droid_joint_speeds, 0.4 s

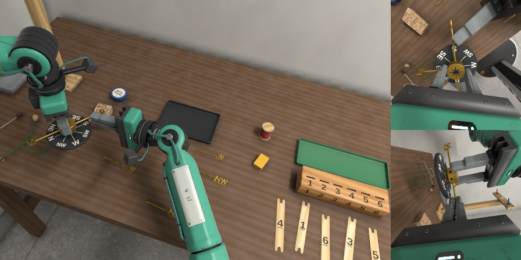R joints 30 2 -40 88 -86 54 -153, 544 191 188, -5 100 -4, 2 4 100, 3. L joints 70 53 -69 121 -98 101 18, 492 239 204, 0 0 -100, -73 -68 0, 40. Torso joints 671. Camera 168 -187 782, 59 18 -78, 37 -92 7

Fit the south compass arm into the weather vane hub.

[-0.02, 0.00, -0.02, 0.04, -0.03, -0.03, 0.03, 0.96, 0.00, 0.00, 0.00, 0.00, 0.00, 0.00, 0.00, 1.00, 0.000]
